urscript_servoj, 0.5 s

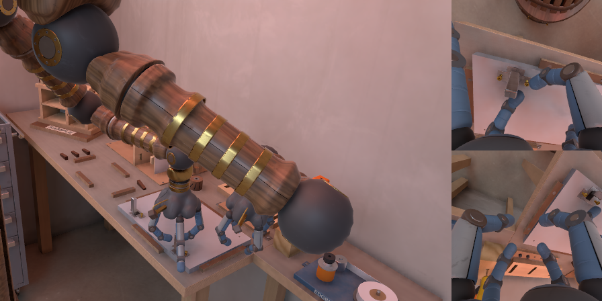R joints 67 68 -117 116 59 -64 -15, 553 -222 109, 11 22 -97, 28 93 24, 65, tips 0 -43 179, 43 0 179, 0 42 179, -43 0 179. L joints 29 43 -105 106 41 -92 53, 445 -57 42, 0 0 -100, -87 49 0, 19, tips 0 19 162, 140 0 163, 0 -20 163, -146 0 158. Torso joints 553. Base. Camera -194 -890 822, 63 66 -41, 75 -66 10
servoj([1.1658, 1.1832, -2.0355, 2.0189, 1.0293, -1.1124, -0.2695]) # right
rq_move(170) # right
set_thumb([0.000, -0.043, 0.179]) # right
set_index([0.043, 0.000, 0.179]) # right
set_middle([0.000, 0.042, 0.179]) # right
set_ring([-0.043, 0.000, 0.179]) # right
servoj([0.5117, 0.7431, -1.8282, 1.8444, 0.7124, -1.6038, 0.9196]) # left
rq_move(230) # left
set_thumb([0.000, 0.019, 0.162]) # left
set_index([0.140, 0.000, 0.163]) # left
set_middle([0.000, -0.020, 0.163]) # left
set_ring([-0.146, 0.000, 0.158]) # left
set_torso([0.553])
set_base([0.000, 0.000, 0.0000])

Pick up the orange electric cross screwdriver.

rq_move(169) # right
set_index([0.043, 0.000, 0.178]) # right
set_middle([0.000, 0.043, 0.179]) # right
servoj([0.5072, 0.7561, -1.8245, 1.8545, 0.7261, -1.6097, 0.9283]) # left
set_thumb([0.000, 0.019, 0.163]) # left
set_index([0.146, 0.000, 0.157]) # left
set_base([0.000, 0.000, -0.0001])
